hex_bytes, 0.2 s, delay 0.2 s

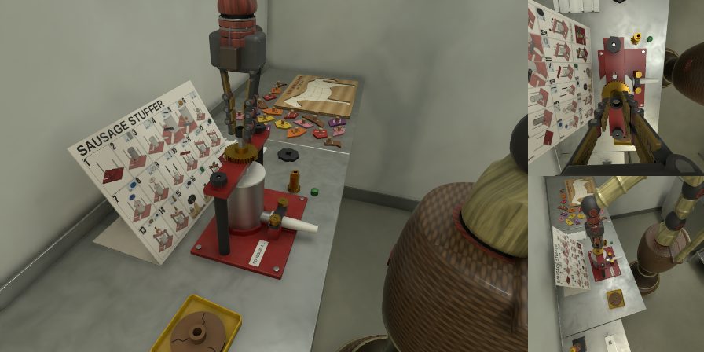R -43 288 581, 0 100 0, 95 0 -31, 23. Camera 560, 1 58 81, 100 -2 0

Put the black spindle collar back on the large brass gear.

7FB7F7838800800800E51
